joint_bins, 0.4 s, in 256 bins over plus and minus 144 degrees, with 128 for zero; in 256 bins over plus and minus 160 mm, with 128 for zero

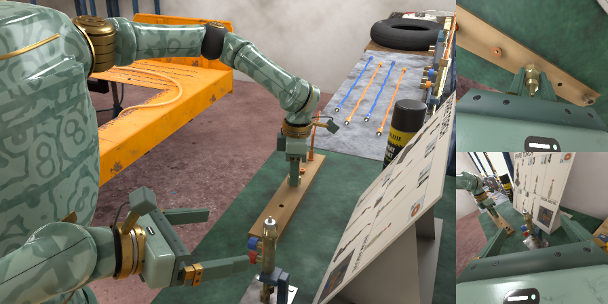R joints 67 47 -80 120 -164 25 -139, 497 -22 208, 55 79 -26, 82 -57 0, 110. L joints 82 65 -93 89 110 -89 70, 470 424 52, 0 0 -100, 32 -95 0, 29. Torso joints 374. Base. Camera 719 -432 602, -39 78 -48, 90 44 -1

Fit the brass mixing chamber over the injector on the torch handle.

128 128 128 128 128 128 128 255 133 122 128 132 132 121 137 55 128 128 128 128
